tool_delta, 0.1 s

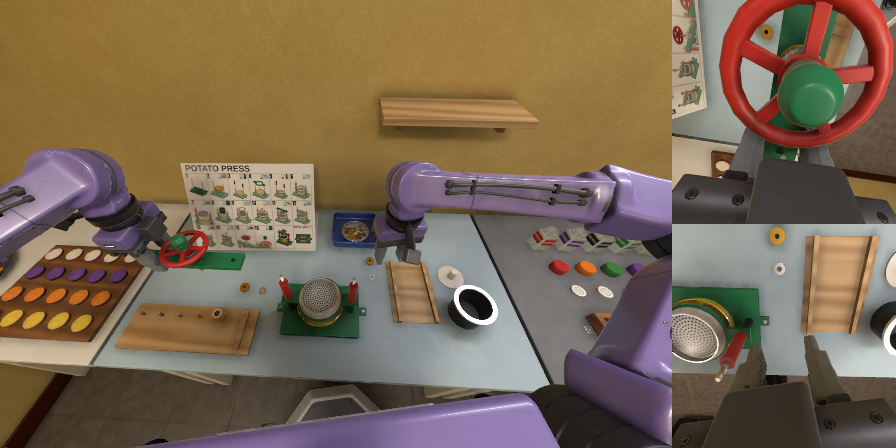R 126 445 291, -1 100 0, 99 1 16, 42. L -366 405 262, 0 100 0, -4 0 -100, 35. Base. Head -6 49. Camera 670, 0 75 66, 100 0 0

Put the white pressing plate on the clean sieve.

R505570530499500500500 L500500498500501500465 B500500500 E500500
